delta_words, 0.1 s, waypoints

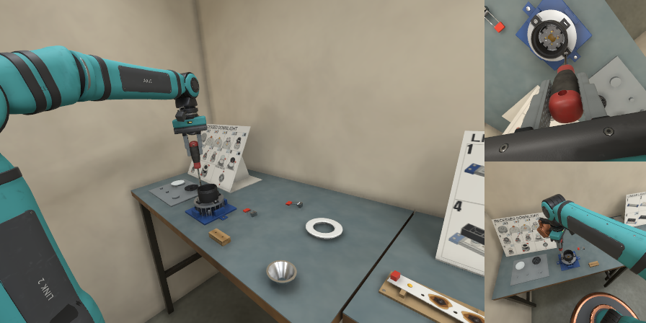R -190 175 796, 1 100 -2, -99 0 -17, 31. Camera 399, -3 28 96, 99 11 0

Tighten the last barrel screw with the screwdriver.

R left 1 down 5 tipaway 1 cw 18 close 10
